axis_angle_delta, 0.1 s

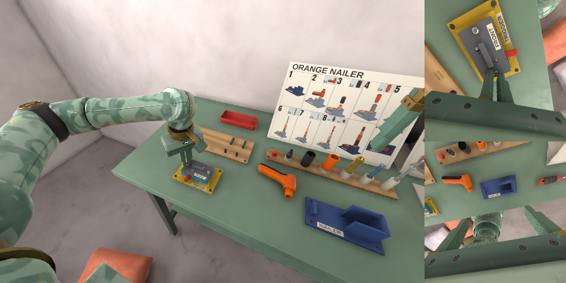R 469 -199 279, -1 -1 -100, 0 -100 1, 110. L 467 243 48, -1 0 -100, -80 60 1, 8. Base. Head 24 43. Camera 200 33 448, 67 29 -69, 40 -92 0

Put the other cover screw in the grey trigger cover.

right position: 0.0 0.0 0.0
left position: 0.1 -0.2 -0.1; rotation: 0.00 0.00 -1.00 26.5; gripper: 0.6
base: 0.0 0.0 0.0
